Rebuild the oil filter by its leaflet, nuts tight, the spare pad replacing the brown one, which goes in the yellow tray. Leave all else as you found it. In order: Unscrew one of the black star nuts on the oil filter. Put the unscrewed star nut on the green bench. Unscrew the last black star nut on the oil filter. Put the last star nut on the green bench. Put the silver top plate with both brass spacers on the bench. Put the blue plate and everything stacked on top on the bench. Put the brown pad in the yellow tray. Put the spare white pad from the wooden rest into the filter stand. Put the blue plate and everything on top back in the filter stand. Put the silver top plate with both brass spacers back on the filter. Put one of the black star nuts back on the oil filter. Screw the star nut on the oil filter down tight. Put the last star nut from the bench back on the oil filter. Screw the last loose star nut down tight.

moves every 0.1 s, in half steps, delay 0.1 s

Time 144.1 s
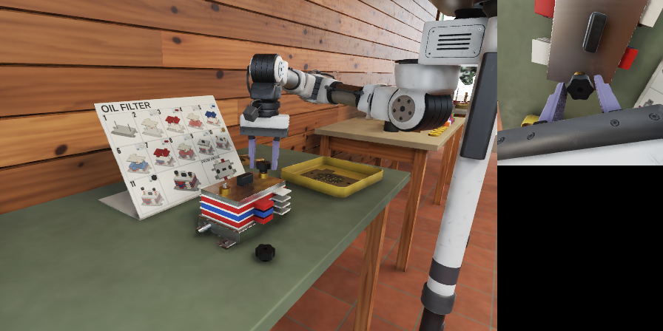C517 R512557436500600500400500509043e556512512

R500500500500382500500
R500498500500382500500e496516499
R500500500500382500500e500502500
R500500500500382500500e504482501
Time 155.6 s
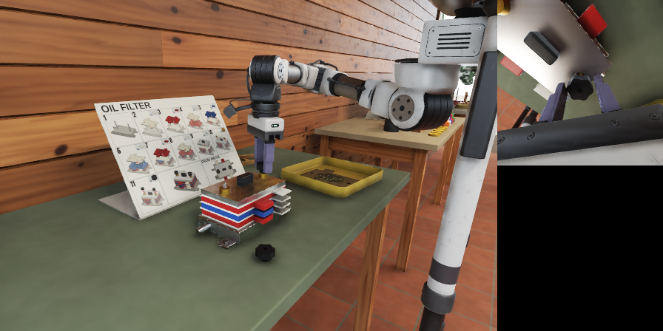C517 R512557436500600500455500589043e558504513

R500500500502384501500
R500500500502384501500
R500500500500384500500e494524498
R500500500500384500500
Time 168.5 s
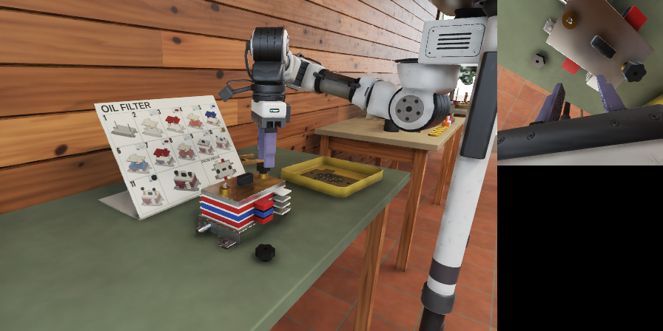C517 R511547409500600500473500596050e536501494

R499552423500392500500e448538435
R499556429499392502500e457538440
R499556437499392502500e465542448
R498556448500392500500e472540453
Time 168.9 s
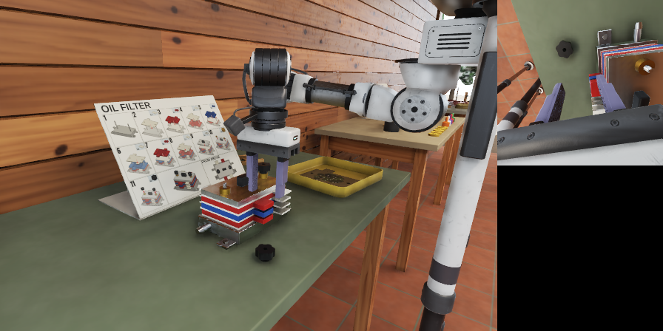C517 R511558392500600501412500547050e524509480

R497554458500394500500
R500548471498402499500e489530480
R500538485498418499500e494518490
R500522494499452502500
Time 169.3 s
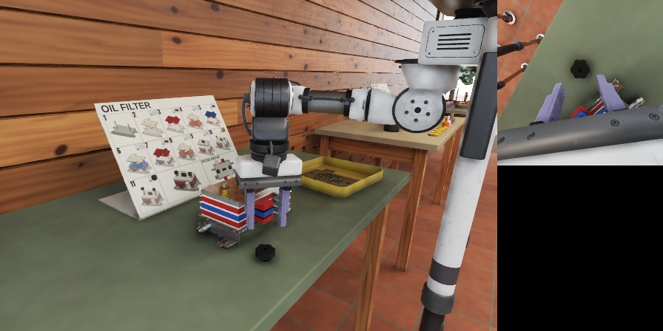C517 R511570383500600500404500471050e519517472

R501506498499482502500
hold
hold
R499522502
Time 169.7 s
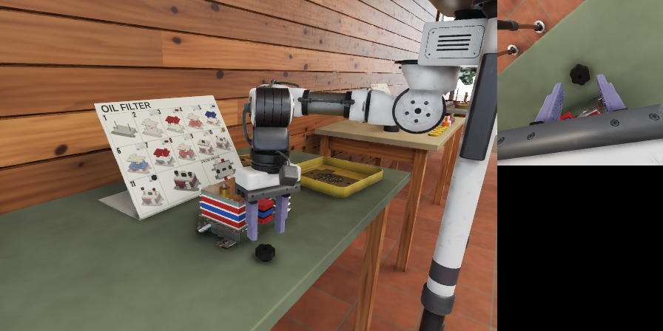C517 R511573382500600500413500450050e519518471

R499544502
R500552500
R500546500
R500530500
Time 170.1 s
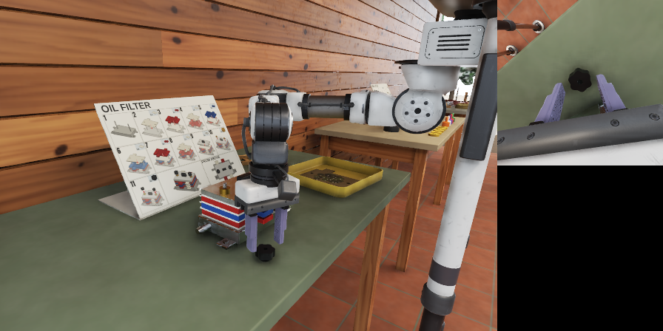C517 R511580382500600500413500451050e519523472

R500512500
hold
R500500500
R500500500500500500475
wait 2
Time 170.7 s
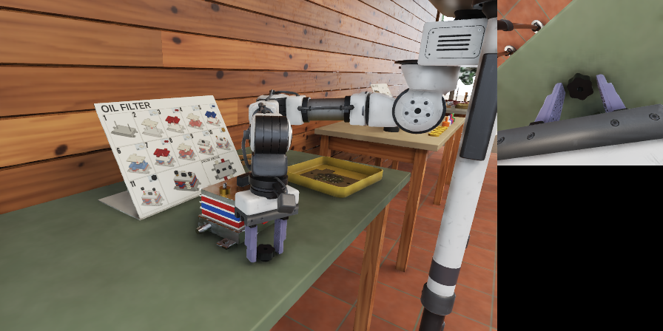C517 R511584382500600500413500451050e520525472

hold
hold
hold
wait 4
R500494500
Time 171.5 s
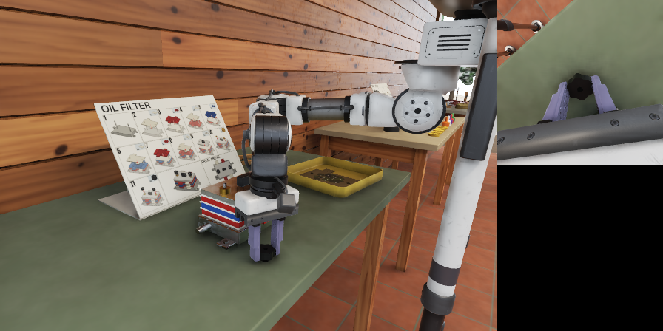C517 R511584382500600500413500451036e520525472

R500482500
R500468500
R500456500e498474499
R500462500e499476498
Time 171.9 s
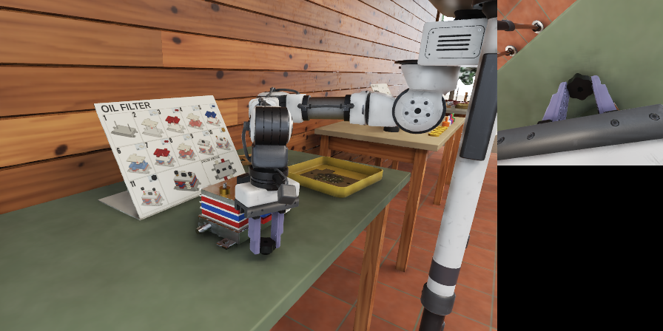C517 R511579382500600500413500451036e520523472

R500480500e499488496
Re500494500
hold
R500500500
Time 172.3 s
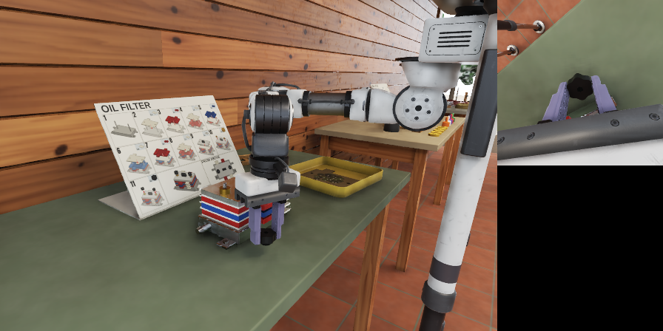C517 R511576382500600500413500451036e519520472

R497482503500480500500
R491450510500446500500
R481422524500420500500
R468404541500406500500
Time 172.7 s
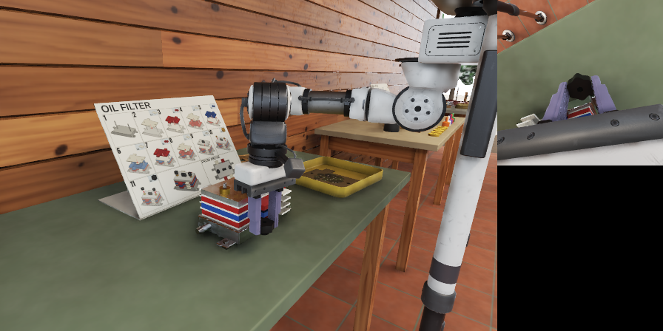C517 R509568384500600500429500430036e520518472

R457400556502398501500e519462535
R449406564502394501500e521466535
R445424568500394500500e520478531
R445448568500392500500e520496533
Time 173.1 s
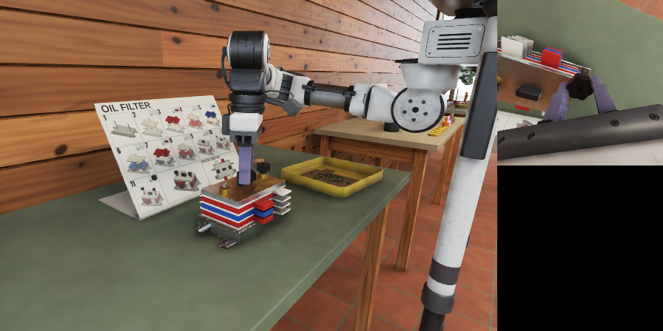C517 R499548396500600500497500400036e523510479

R452484559502394501500e520488531
R463524543502398501500e525466530
R478544527499416502500e520482524
R490548514499448502500
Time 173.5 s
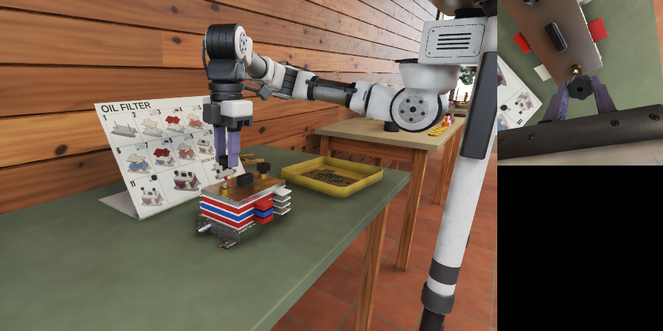C517 R490547408500600500567500426036e528506486

R497540503500474500500
R500528500
R500518500
R500516500
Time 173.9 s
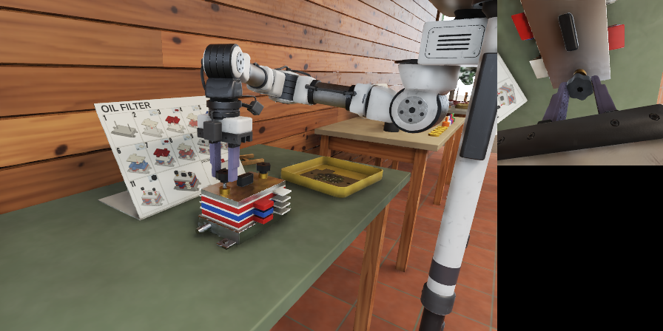C517 R490555408500600500579500439036e529510488

R500512500
hold
hold
R500500500499548502500e503488503
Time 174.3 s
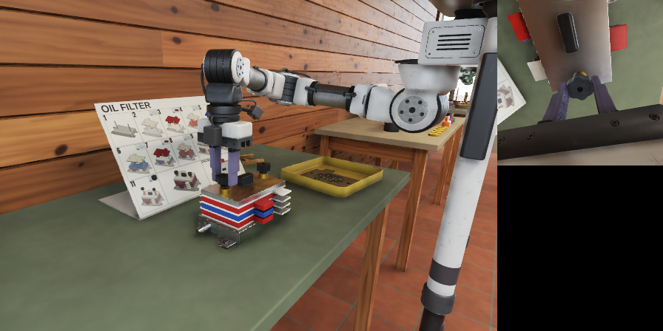C517 R490557409500600500579500439036e529511488

R500500500500594500500
R500500500500612500500
R500500500500612500500e502488501
R500500500500612500500e504478501
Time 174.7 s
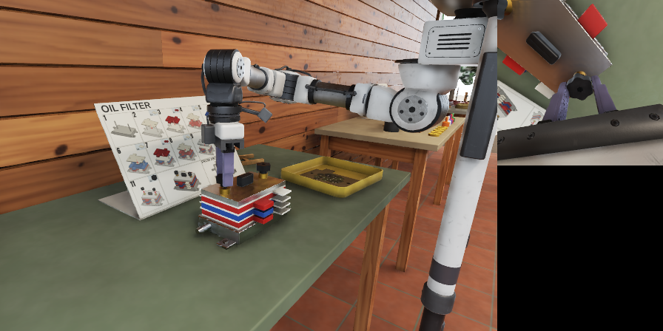C517 R490557409500600500525500403036e529510488

R500500500500614500500
R500500500500614500500e502486501
R500500500500614500500e502480499
R500500500500614500500
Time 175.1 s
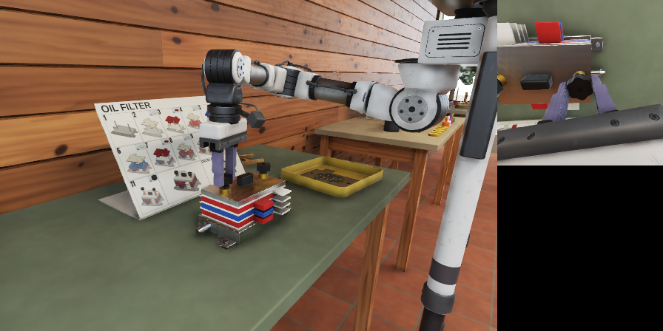C517 R490557409500600500444500417036e530506488

R501500498500612500500e502482499
R501500498500612500500
R501500498498614499500e504478499
R500500500498614499500
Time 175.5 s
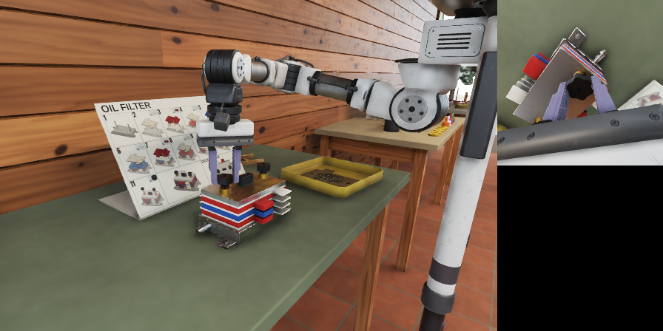C517 R490557409500600500401500487036e531502488

R500500500500614500500e505476497
R498500499500614500500
R499500498500614500500e505476497
R498500499499612502500
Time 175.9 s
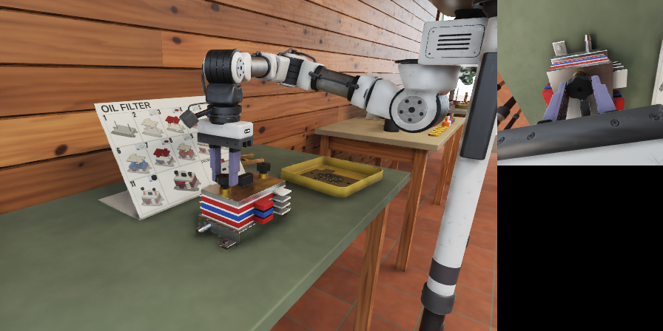C517 R490557409500600500425500566036e532497488

R498500499499612502500e507472498
R498500499500614500500e507468496
R498500499500614500500
R498500499499614502500e502492499
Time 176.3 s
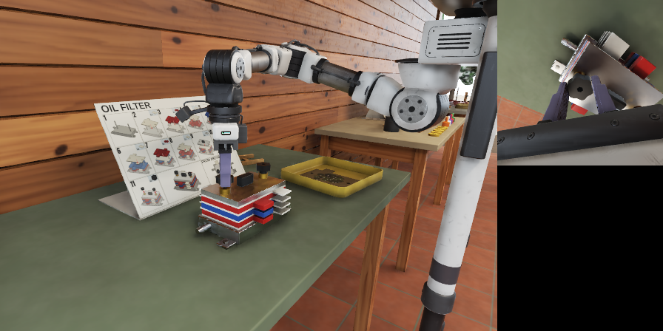C517 R490557409501600500500500600036e533491487

R498500499499614502500
R498500499499614502500
R498500499500614500500e499510504
R498500499500612500500
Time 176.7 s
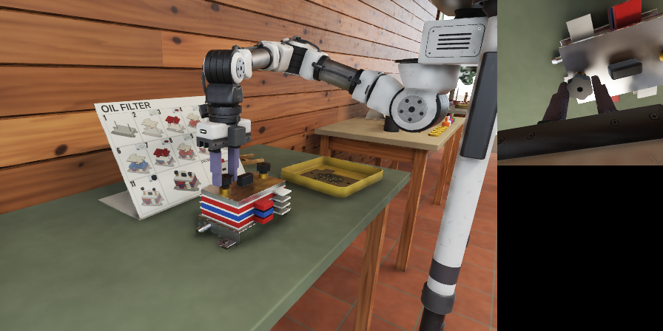C517 R490557409500600501575499566036e533489486

R500500500499606502510
R500500500499568502508
hold
hold
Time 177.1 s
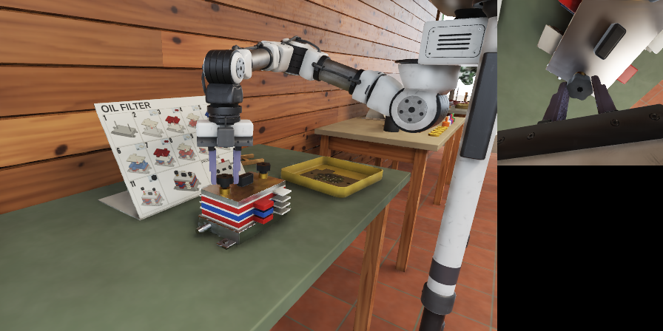C517 R490557409500600500599500511036e534489486

hold
R499500502500500500500
R499500502500492500500
R500500500500452500500
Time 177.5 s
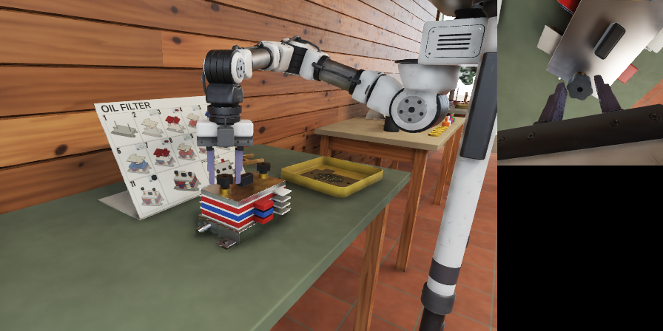C517 R490557409500600500599500511044e534489486

R500500500500408500500e494526507
R500502500500386500500
R500500500500382500500e495526505
R500502500500382500500
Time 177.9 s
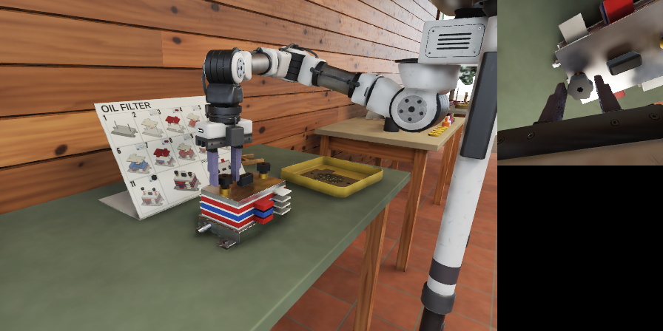C517 R490557409500600500570500571044e533494488

R500500500502382501500e495522503
R500500500502384501500
R501500498500384500500e494524500
R500500500500382500500
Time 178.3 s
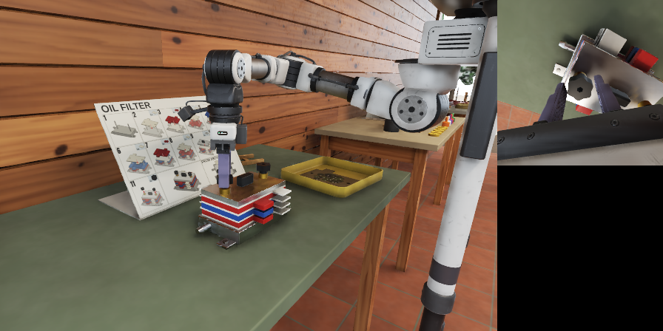C517 R490557409500600500490500600044e531499488

R500500500502382501500e496520501
R500502500502382501500e496514499
R500500500500382500500
R500500500500382500500e496518499
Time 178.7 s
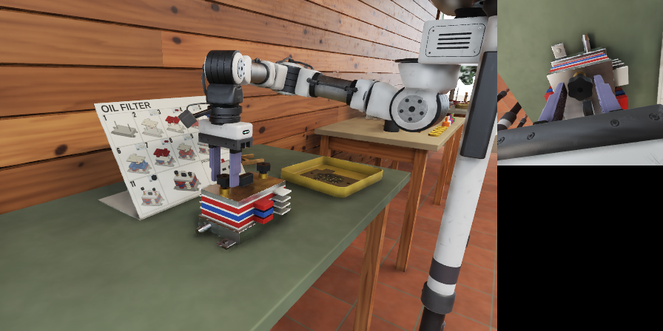C517 R490557409500600500417500556044e531504489

R500500500502384501500
R500500500502384501500e497512497
R500500500500382500500
R500500500500382500500e498514499
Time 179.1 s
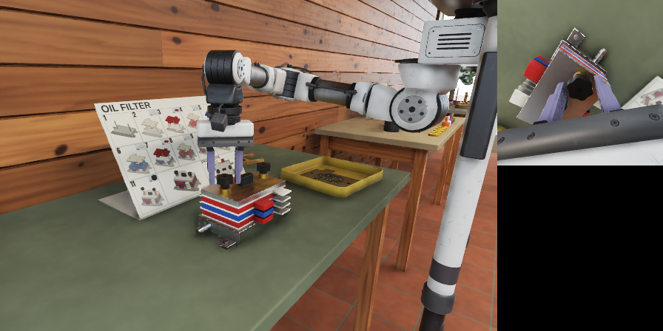C517 R490557409500600500404500472044e530507488

R500500500500382500500
R500500500502382501500e498510499
R500500500500382500500
R500500500500382500500e498512499
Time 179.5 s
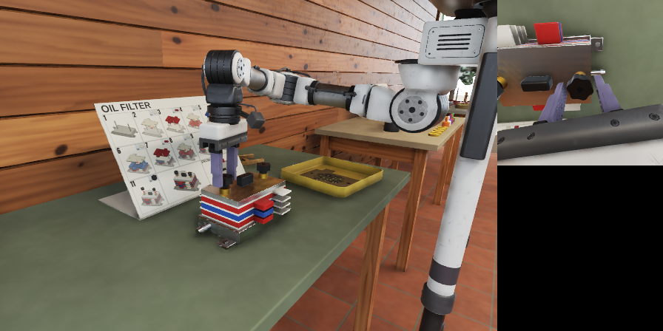C517 R490557409500600500461500408044e529511488

R500500500500384500500
R500500500500384500500e500506500
R500502500500390500482
R500500500499430502500
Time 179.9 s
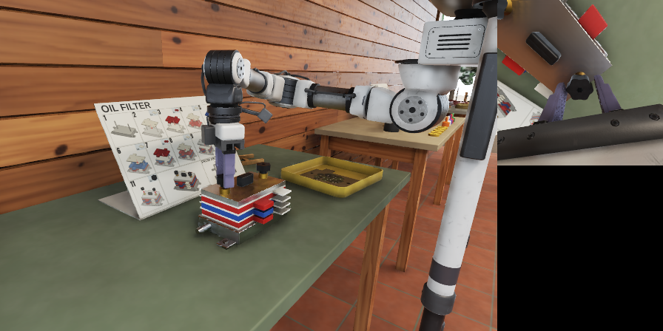C517 R490557409501600500545500411044e529513488

hold
R500500500
hold
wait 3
R500500500500548500500e500492500
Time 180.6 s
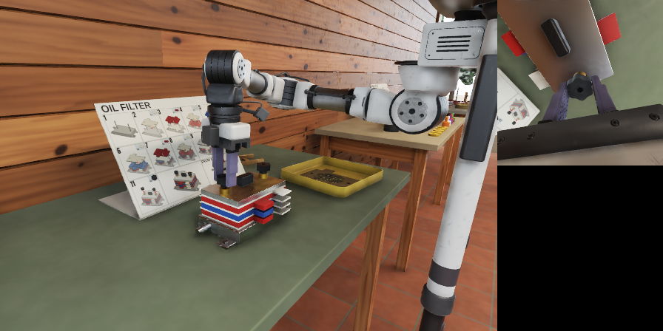C517 R490557409500600500562500422035e529514488

R500500500501598498500
R500500500500616500500e502484501
R500500500500616500500
R500500500498618499500e502488501
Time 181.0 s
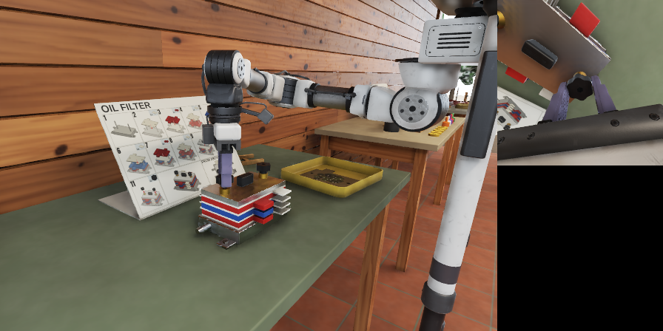C517 R490557409500600500510500401035e529512488

R500500500498618499500
R500500500500618500500e502484501
R500500500500618500500
R500500500498618499500e503488503
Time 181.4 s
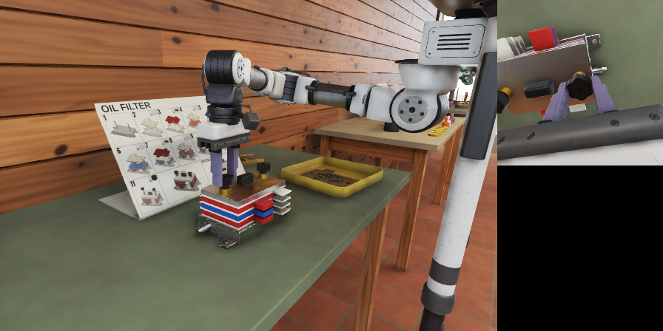C517 R490557409500600500430500429035e529510488

R500500500498616499500
R500500500500616500500e504480501
R500500500500618500500
R500500500500618500500e504482501
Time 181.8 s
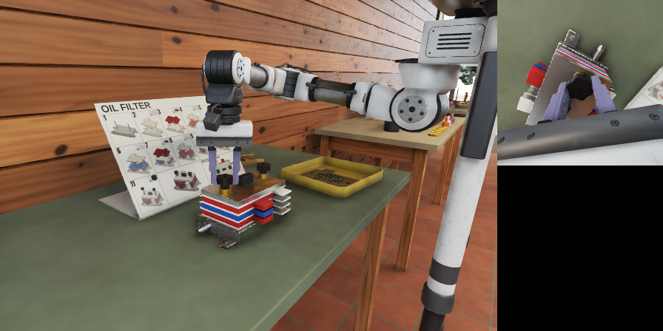C517 R490557409500600500400500508035e530506488

R500500500500618500500
R500500500500618500500e504480501
R500500500500618500500
R500500500500618500500e504476499
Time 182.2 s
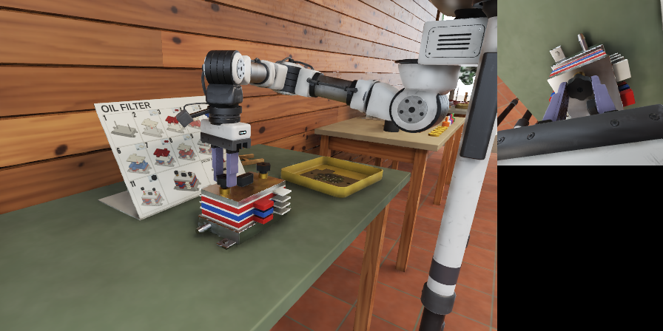C517 R490557409500600500443500582035e531503488

R500500500500618500500
R500500500500616500500e506476500
R500500500499616502500
R500500500499618502500e507472498
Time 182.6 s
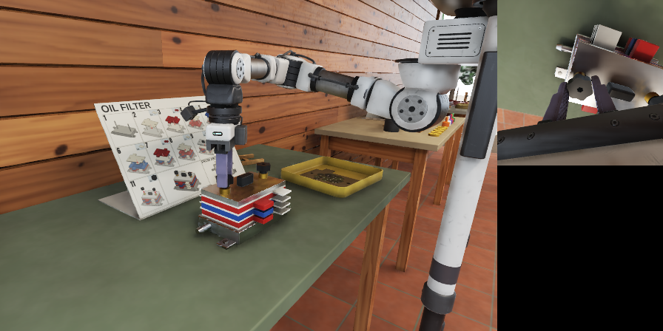C517 R490557409500600500527499596035e531498488

R500500500498618501500
R500500500498618501500e507472496
R500500500499610502510
R500500500500568500508
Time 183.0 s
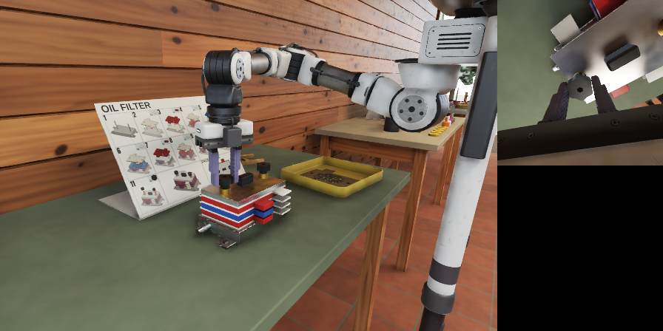C517 R490557409500600500591500541035e533492487

R500500500500524500500
hold
R500500500499492502500
R500500500499452502500e499506502
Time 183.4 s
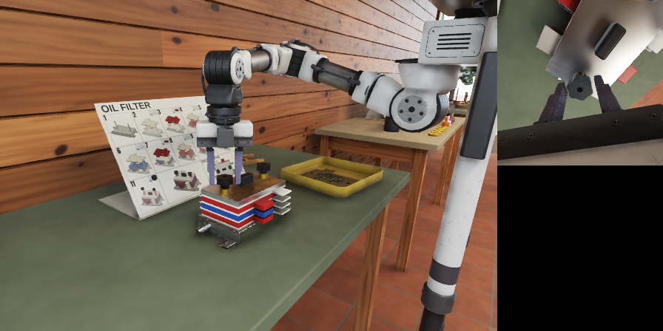C517 R490557409501600500599499511043e533490487

R500500500500408500500
R500500500500386500500e495526505
R498500499500384500500
R499500502502384501500e493526502
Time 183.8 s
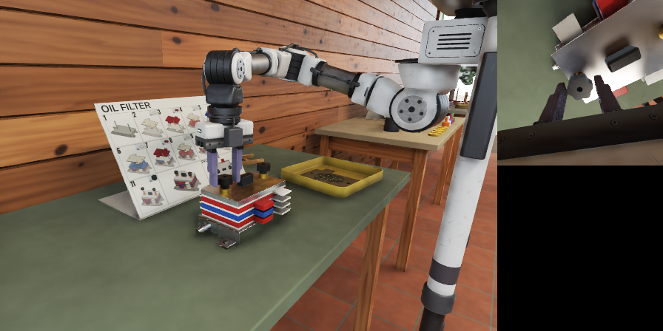C517 R490557408500600499577500563043e533494488

R500500500502384501500
R500500500500382500500e496520501
R500502500500382500500
R500500500500384500500e496520501
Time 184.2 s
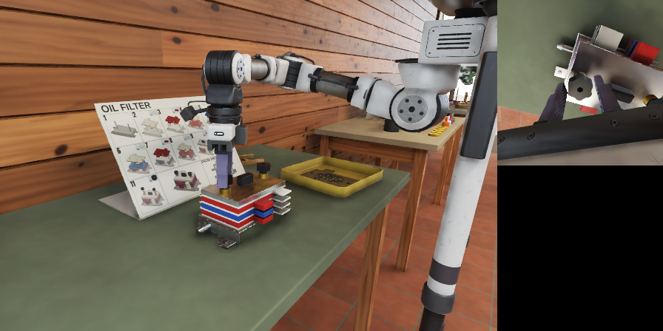C517 R490557409500600500501500600043e531500488

R501500498502384501500
R500500500502384501500e496514499
R500500500500384500500
R500500500500384500500e498518501
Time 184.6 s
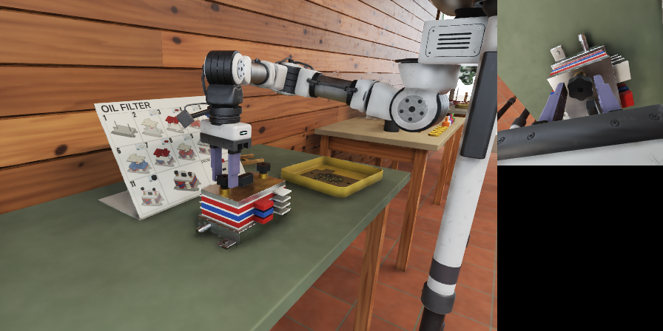C517 R490557409500600500424500565043e530504488

R500500500500382500500
R500500500500382500500e498512499
R500500500502384501500
R500500500502384501500e498512499
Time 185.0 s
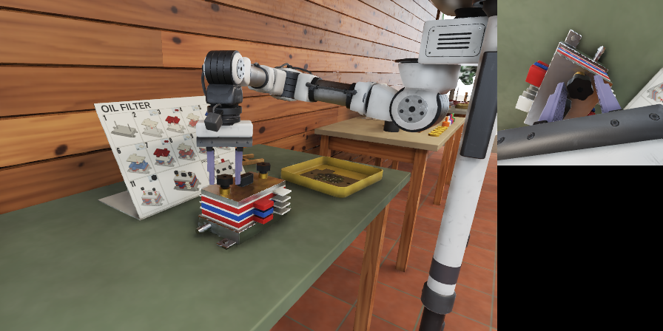C517 R490557409500600500401500483043e530508489

R500500500500384500500
R500500500500384500500e498514499
R500500500500384500500
R500500500500382500500e498512499
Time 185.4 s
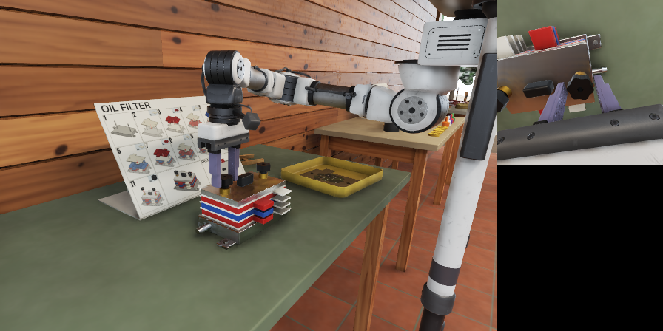C517 R490557409500600500449500414043e529511488

R500502500500382500500
R500500500500384500500e500504500
R500500500500392500482
R500500500499432502500
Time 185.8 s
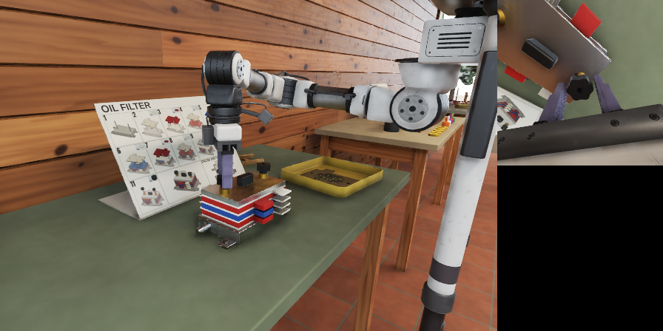C517 R490557409500600500533500406043e529513488

hold
R500500500500496500500
hold
hold
